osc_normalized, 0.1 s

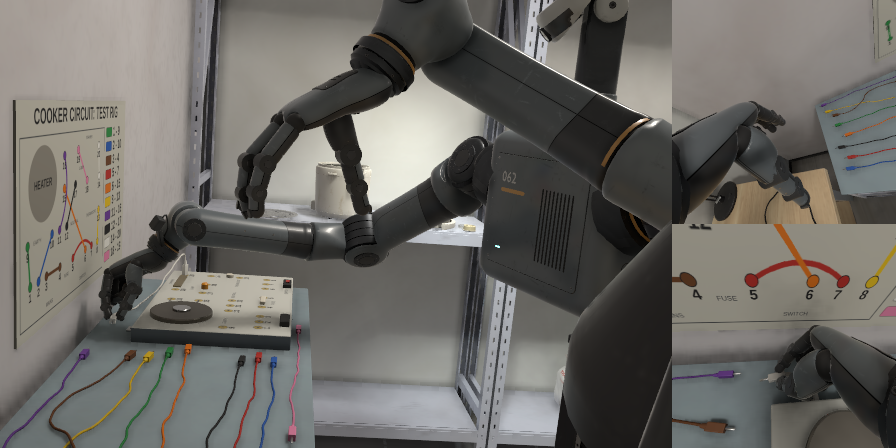R 679 -485 50, 23 46 -86, 75 -65 -15, 0, tips 13 38 123, 24 57 125, 6 45 64, -13 42 57. L 548 183 372, 0 0 -100, -100 0 0, 96, tips 17 13 122, 29 -106 123, 6 -107 125, -18 -107 121. Base. Camera 768 811 468, -37 -91 -17, -93 36 8

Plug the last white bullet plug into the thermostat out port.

[-0.066, -0.094, 0.110, 0.000, 0.000, 0.000, 1.00, 0.001, -0.007, 0.000, 0.000, 0.007, 0.000, 0.000, 0.000, 0.000, 0.000, 0.000, 0.000, 0.000, 0.000, 0.000, 0.000, 0.000, 0.000, -1.00, 0.000, 0.000, 0.000, 0.000, 0.000, 0.000, 0.000, 0.000, 0.000, 0.000, 0.000, 0.000, 0.000, 0.000, 0.000]
